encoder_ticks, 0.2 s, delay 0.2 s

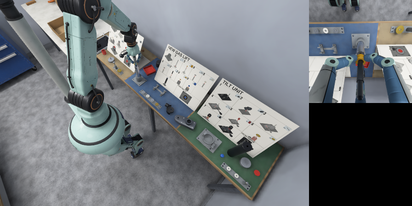R joints -23 17 117 -4 41 -34, 376 163 204, -2 -1 -100, 50 87 -1, 19, tips 0 -17 146, 16 8 146, -15 9 146. Torso joints 284. Base. Camera -9 -501 936, 31 39 -87, 73 -68 -4
1787,2241,3375,1997,2511,1664,19,0,-17,146,16,8,146,-15,9,146,284,0,0,2048

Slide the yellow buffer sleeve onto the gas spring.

1788,2260,3382,1994,2483,1666,4,0,-8,142,3,1,139,-3,2,140,284,0,0,2048
